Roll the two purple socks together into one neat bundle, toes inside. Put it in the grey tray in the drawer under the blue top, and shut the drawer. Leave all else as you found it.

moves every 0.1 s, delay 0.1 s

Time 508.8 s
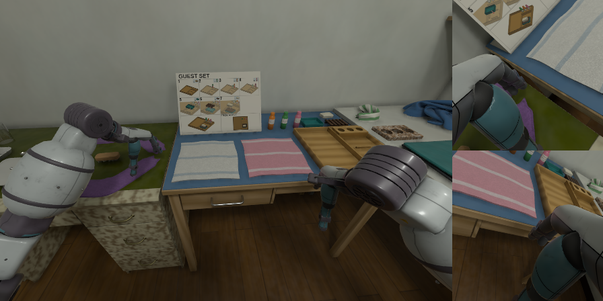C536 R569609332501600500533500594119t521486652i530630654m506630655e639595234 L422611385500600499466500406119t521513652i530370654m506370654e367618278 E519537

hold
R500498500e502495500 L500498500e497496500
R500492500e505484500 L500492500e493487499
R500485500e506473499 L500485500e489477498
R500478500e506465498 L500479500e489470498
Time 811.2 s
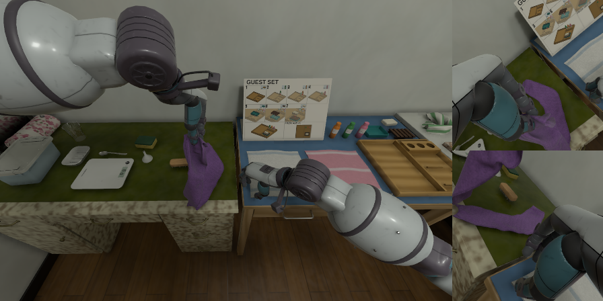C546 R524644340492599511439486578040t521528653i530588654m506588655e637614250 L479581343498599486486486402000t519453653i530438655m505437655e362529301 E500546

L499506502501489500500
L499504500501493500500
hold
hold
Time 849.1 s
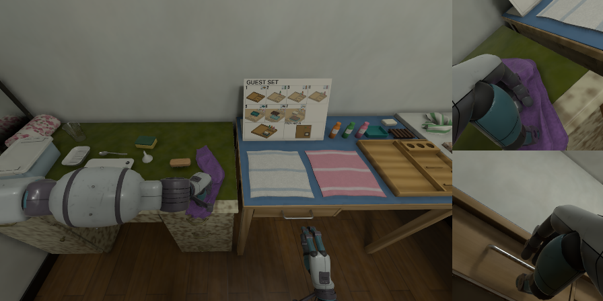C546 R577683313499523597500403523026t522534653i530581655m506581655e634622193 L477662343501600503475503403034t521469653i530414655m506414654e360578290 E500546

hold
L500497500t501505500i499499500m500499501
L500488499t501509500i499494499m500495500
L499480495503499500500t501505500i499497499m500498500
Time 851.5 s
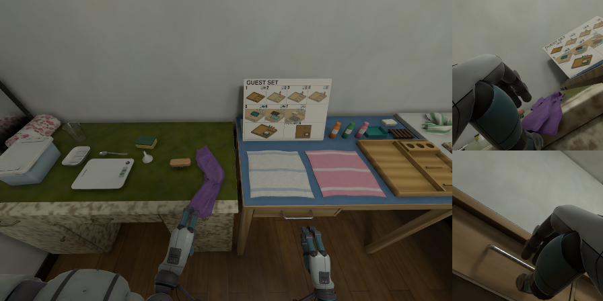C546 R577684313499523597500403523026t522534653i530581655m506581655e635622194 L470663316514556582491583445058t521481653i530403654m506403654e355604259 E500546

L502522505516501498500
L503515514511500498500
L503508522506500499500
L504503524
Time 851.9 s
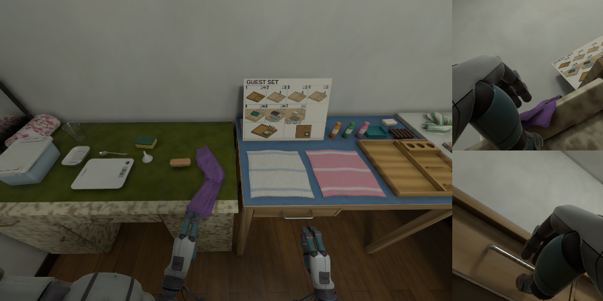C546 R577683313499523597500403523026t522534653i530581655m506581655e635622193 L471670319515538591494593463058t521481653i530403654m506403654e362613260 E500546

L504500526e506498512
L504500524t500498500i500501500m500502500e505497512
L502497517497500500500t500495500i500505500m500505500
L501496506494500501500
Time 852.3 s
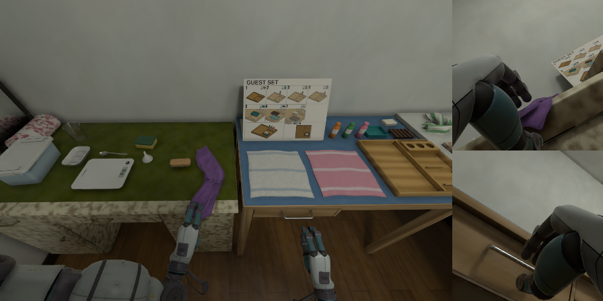C546 R577684313499523597500403523026t522534653i530581655m506581655e634622193 L473671329515537592494593463056t521480653i530403654m506404654e365613264 E500546

L500493501493500501500t500496500i500505500m500505500
L500492500494500501500t500496500i500505500m500505500
L500492501494500501500t500496500i500505500m500505500
L500493501494500501500t500496500i500505500m500505500
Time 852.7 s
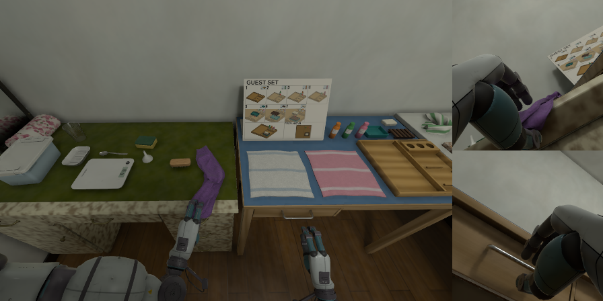C546 R577684313499522597500403522026t522534653i530581655m506581655e634622194 L473668330515545588493589455044t521475653i530410654m506410654e363611264 E500546

L500494501494500501500t500496500i500505500m500505500
L500494500493500501500t500496500i500505500m500505500
L500493499493500501500t500496500i500505500m500505500
L500492500494500501500t500495500i500505500m500505500
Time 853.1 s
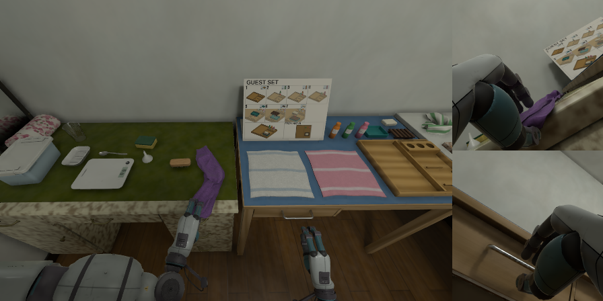C546 R577684313499523597500403523026t522534653i530581655m506581655e634622193 L473666330514554583491584447034t522470653i530416654m506417654e360607264 E500546

L500493500494500501500t500495500i500505500m500505500e495491503
L500492500494500501500t499500500i500505500m500505500e495491504
L500493500494500501500t500501500i500505500m500505500
L500494500494500501500i500505500m500505500
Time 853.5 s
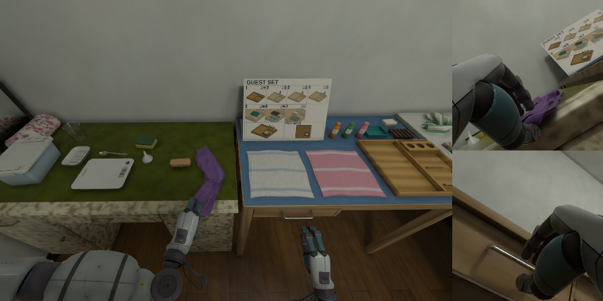C546 R577683313499523597500403523026t522534653i530581655m506581655e634622193 L473663329513561578490579440024t521467653i529422655m506423654e358604265 E500546

L500496500494500501500i500505500m500505500
L500500499494500501500i500505500m500505500
L500502499494500501500i500505500m500505500
L500502499494500501500i500505500m500505500
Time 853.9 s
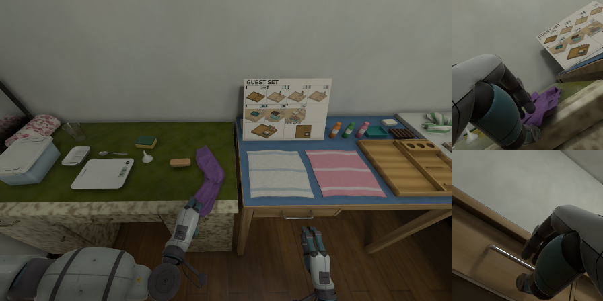C546 R577683313499523597500403523026t522534653i530581655m506581655e635622193 L473663329512567573489574434019t521468654i529428655m506429655e356601265 E500546

L500502499494500501500i500505500m500505500
L500502499493500501500i500506500m500505500
L500501500493500501500i500506500m500505500
L500500501494500501500i500506499m500505500
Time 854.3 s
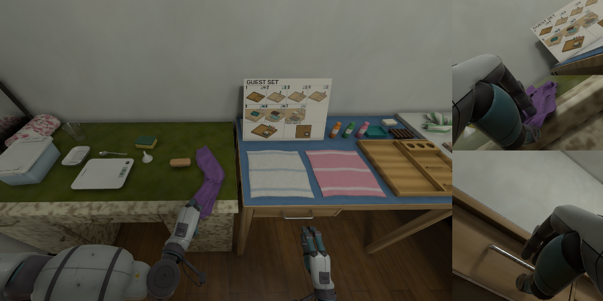C546 R577683313499523597500403523026t522534653i530581655m506581655e635622193 L473664329511574566488567427014t522468654i529434655m506435655e355600265 E500546

Lt500493499i500503499m500501499
Lt500486498i500506498m500502498
Lt500494500i500501500m500502500
Lt500495500
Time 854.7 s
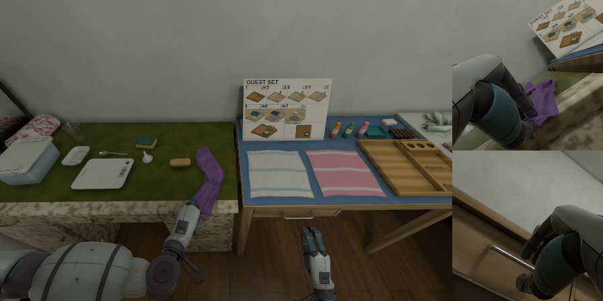C546 R577683313499523597500403523026t522534653i530581655m506581655e635622193 L473664329510576564487564425002t522461653i530439654m506438654e355599266 E500546

Li500502499m500499500
Lt501488497i500507497m500503498
Lt501481495i499511496m500505497
Lt502478493i499512495m500507497
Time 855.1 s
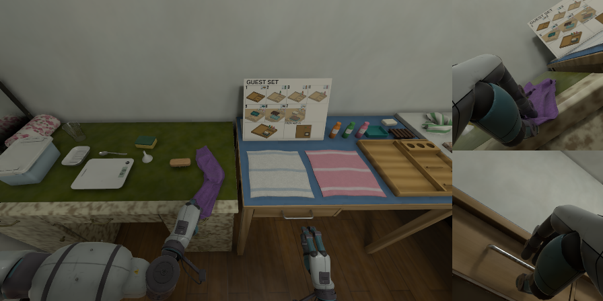C546 R577683313499523597500403523026t522534653i530581655m506581655e635622193 L473664329510576564487564425001t522461653i530441654m506438654e355599266 E500546

hold
hold
hold
L499493499492500501500e496488506
L499486499484500502500e493479510
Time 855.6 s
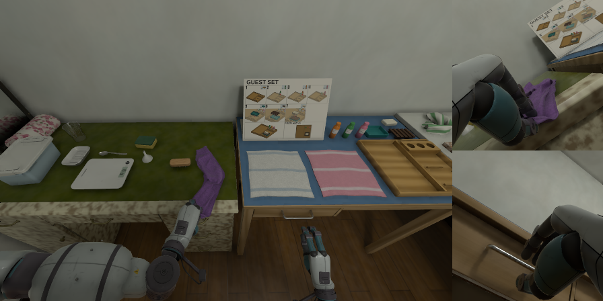C546 R577683313499523597500403523026t522534653i530581655m506581655e635622193 L473664328510577563487564424000t522459653i529439654m505440653e355599266 E500546

L500481499481500503500e492475512
L501483498480500503500e495478513
L501484499480500503500e496477516
L501486501480501503500
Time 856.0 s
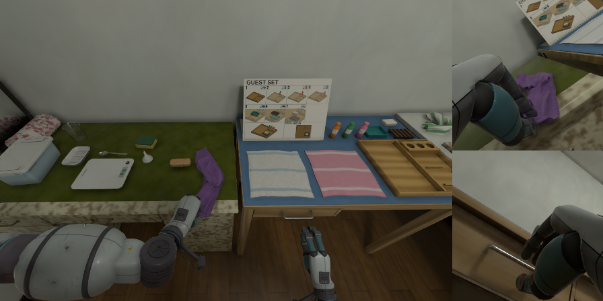C546 R577684313499522597500403522026t522534653i530581655m506581655e634622193 L472658327507591541485541410000t522459653i529439654m505441653e352590270 E500546

L501489504481501504500
L501493506480501504500
L502494508480501504500
L502494508480500503500e508479524
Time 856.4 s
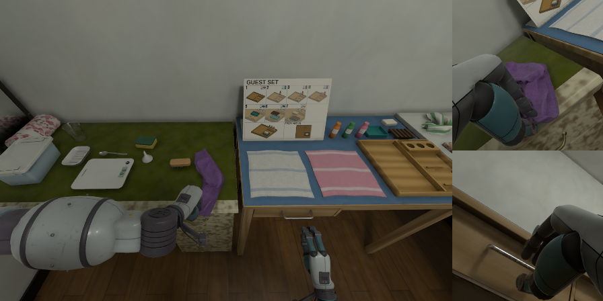C546 R577683313499522597500403522026t522534653i530581655m506581655e634622193 L473654327503599515483515403000t522459653i529439654m505441653e353582277 E500546

L502494508480500503500e509479525
L503495509480501503500e511481524
L504496512480501504500
L505497515481501504500
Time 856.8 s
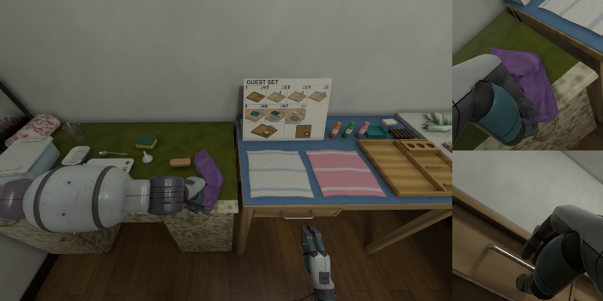C546 R577683313499522597500403522026t522534653i530581655m506581655e635622193 L473652330498599488481488402000t522459653i529439654m505441653e356575286 E500546

L505500518481501504500
L506500520481500504500
L506501521480500504500e525492528
L507502522481501503500e527494527
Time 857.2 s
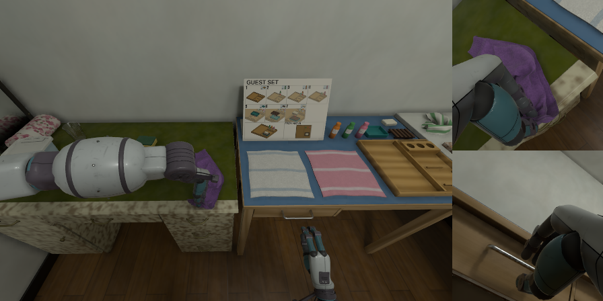C546 R577684313499523597500403523026t522534653i530581655m506581655e634622193 L476652336492592462482461409000t522459653i529439654m506441653e364571296 E500546

L508506525485501503500e527499524
L510512526490501502500e526505520
L509516527494502501500e525507517
L508517525497502501500t502480494i500513495
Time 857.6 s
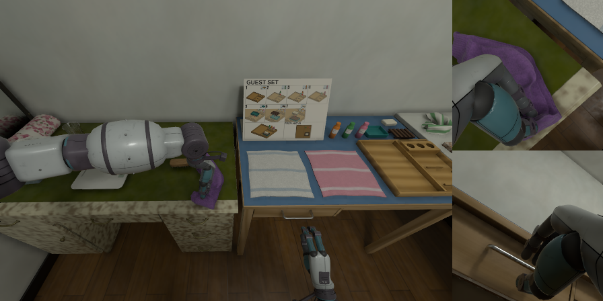C546 R577684313499523597500403523026t522534653i530581655m506581655e634622193 L479655345488583445482444419000t522459653i529439654m506442653e374570306 E500546

L505511516t501485496i500506497m501498500
Lt500495498i500493500m500489501
Lt499502500i499485500m500483501
Lt499505501i500486500m500484501
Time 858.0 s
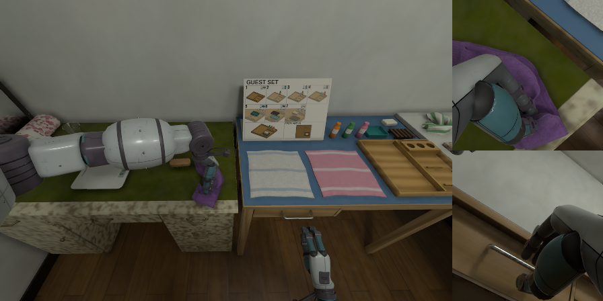C546 R577684313499523597500403523026t522534653i530581655m506581655e634622193 L481658350487581444482442421001t522456652i530435655m506435653e381572310 E500546

Li500487500
Li500495500m500496500
Lt501501500i500499500
Lm500501500
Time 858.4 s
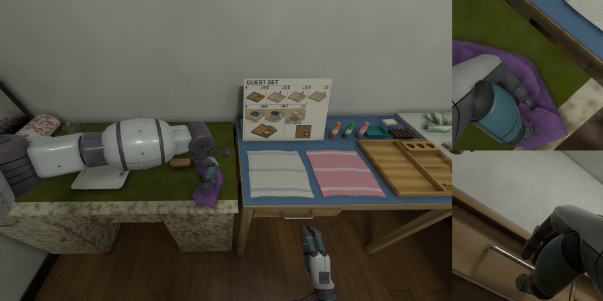C546 R577684313499523597500403523026t522534653i530581655m506581655e634622193 L481658350487582444482442420020t521462654i530421654m506422654e380572310 E500546

Li500501500
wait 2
L500499501t500502500i500498500m500498500
L502494506t500504500i500496500m500496500
L503488511t500501500i500498500m500498500
L503484511504500499500t500504500i500496500m500496500
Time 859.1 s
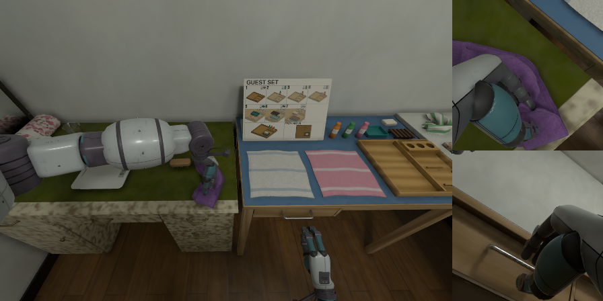C546 R577684313499523597500403523026t522534653i530581655m506581655e635622193 L481658351487582444482443420022t521463653i530421654m506421654e381572310 E500546

L501484505508500498500t500505500i500495500m500495500
L498486496512501497500m500495500
L496489488515501496500
L496491484517501496500e473496481
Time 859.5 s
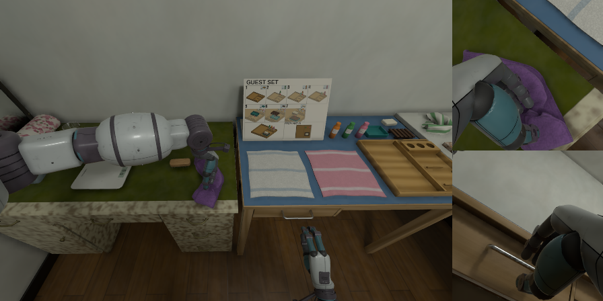C546 R577684313499523597500403523026t522534653i530581655m506581655e634622193 L481652354489587452480451415032t521468653i530416654m506416654e378570309 E500546

L496491484517501495500e474497480
L496491485517501495500e476500479
L495492484517501496500e477503477
L495493484517501496500
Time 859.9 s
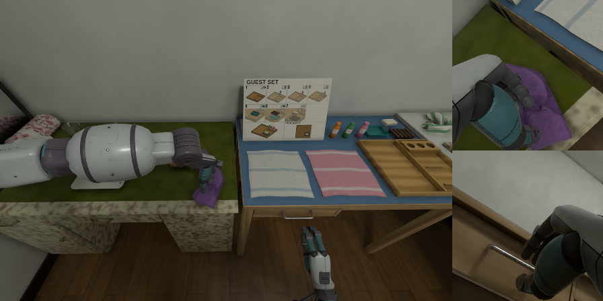C546 R577683313499523597500403523026t522534653i530581655m506581655e635622193 L480648349494597475476474406034t521469653i530415654m506415654e367568301 E500546

L495493484517501496500
L496494484517501496500
L497494485516501496500
L498496490510501497500
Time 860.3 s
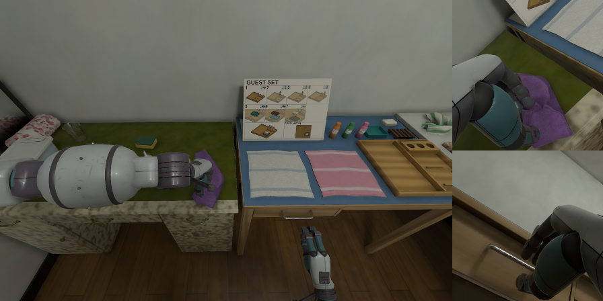C546 R577684313499523597500403523026t522534653i530581655m506581655e635622193 L478645343500600499475499403034t521469653i530415654m506415654e359572291 E500546

hold
hold
hold
hold
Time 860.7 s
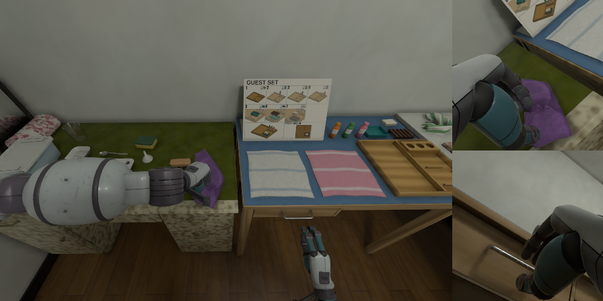C546 R577684313499523597500403523026t522534653i530581655m506581655e635622193 L478644341503600508474508404034t521469653i530415654m506415654e356573287 E500546

L500507498501502500500
L500519495503505499500
L501529493504507499500
L501530494504507499500
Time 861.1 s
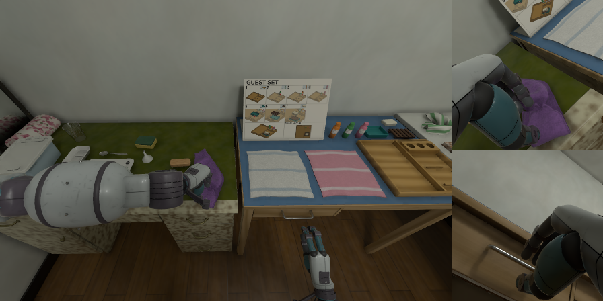C546 R577684313499523597500403523026t522534653i530581655m506581655e634622193 L478647341503600509471510405034t521469653i530415654m506415654e356575286 E500546

L500527497
L499525499501502499500
L500520500
L500512500
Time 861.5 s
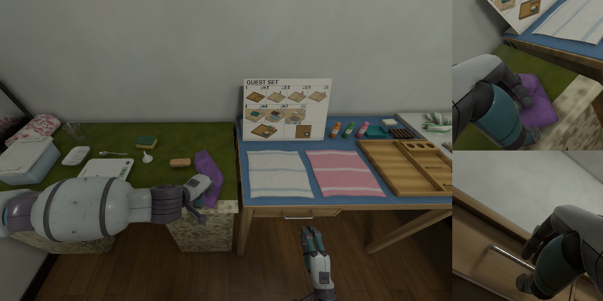C546 R577684313499523597500403523026t522534653i530581655m506581655e635622193 L478658339505599513465513407034t521469653i530415654m506415654e355581282 E500546

L500505500
L500502500
L500502501
L500503501
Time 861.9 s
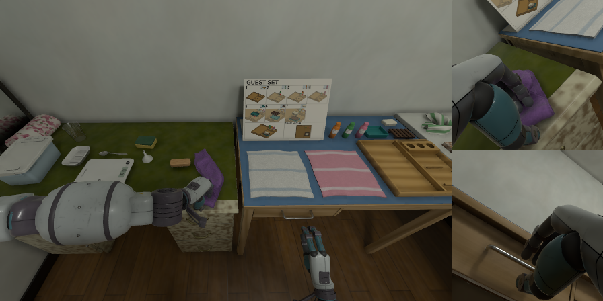C546 R577684313499523597500403523026t522534653i530581655m506581655e634622193 L478662339505599513465514407034t521469653i530415654m506415654e356583281 E500546

L501502501t500494500i500503500m500503500
L501501502t500493500i500504500m500504500
L501501503t500493500
L501501503499500501500t500495499i500504500m500504500
